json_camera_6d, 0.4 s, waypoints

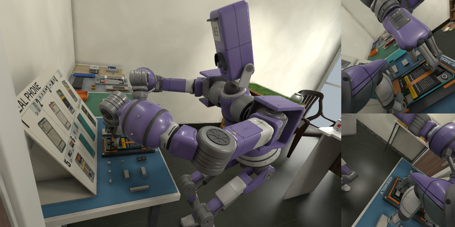R -122 74 741, -21 83 51, 32 55 -77, 72, tips 15 3 124, 24 89 125, 6 90 125, -10 40 66. L -212 102 673, -17 88 44, 34 47 -82, 27, tips 16 -19 107, 17 -76 108, 6 -44 64, -10 -42 58. Base. Camera 442, 17 -89 -42
{"right": {"position": [-0.122, 0.074, 0.741], "rotation": [0.925, -0.002, 0.380, 0.317, 0.554, -0.770], "gripper": 0.072, "thumb": [0.015, 0.003, 0.124], "index": [0.024, 0.089, 0.125], "middle": [0.006, 0.090, 0.125], "ring": [-0.010, 0.040, 0.066]}, "left": {"position": [-0.212, 0.102, 0.673], "rotation": [0.926, -0.007, 0.378, 0.336, 0.471, -0.816], "gripper": 0.027, "thumb": [0.016, -0.019, 0.107], "index": [0.017, -0.076, 0.108], "middle": [0.006, -0.044, 0.064], "ring": [-0.010, -0.042, 0.058]}, "base": [0.000, 0.000, 0.000]}

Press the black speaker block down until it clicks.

{"right": {"position": [-0.125, 0.052, 0.737], "rotation": [0.926, -0.004, 0.377, 0.307, 0.589, -0.747], "gripper": 0.077, "thumb": [0.015, 0.003, 0.124], "index": [0.024, 0.093, 0.125], "middle": [0.006, 0.095, 0.126], "ring": [-0.010, 0.040, 0.065]}, "left": {"position": [-0.213, 0.103, 0.673], "rotation": [0.926, -0.008, 0.377, 0.336, 0.471, -0.816], "gripper": 0.011, "thumb": [0.016, -0.022, 0.106], "index": [0.017, -0.072, 0.107], "middle": [0.006, -0.045, 0.064], "ring": [-0.010, -0.041, 0.058]}, "base": [0.000, 0.000, 0.000]}
